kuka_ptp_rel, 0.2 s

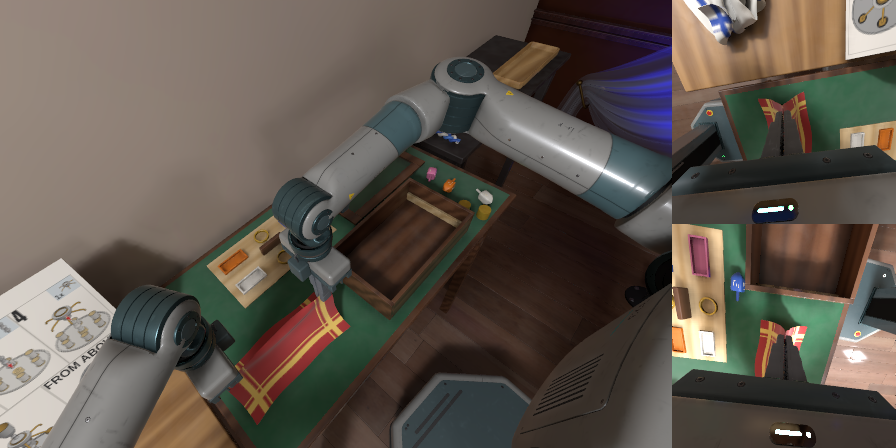R joints 99 -1 -94 95 -82 85 1, 499 138 104, 0 0 -100, -100 -7 0, 3. L joints 91 67 -84 124 93 -95 -30, 485 361 105, 1 0 -100, 100 6 1, 3. Torso joints 590. Base. Camera 229 284 702, 50 -37 -78, -66 -75 -7

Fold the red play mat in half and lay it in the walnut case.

R: PTP_REL {A1 4.55, A2 0.43, A3 1.64, A4 -1.11, A5 4.69, A6 1.64, A7 -1.36}
R: GRIP(5.3)
L: PTP_REL {A1 4.43, A2 -1.35, A3 2.51, A4 -1.47, A5 4.98, A6 -4.63, A7 0.85}
L: GRIP(4.2)
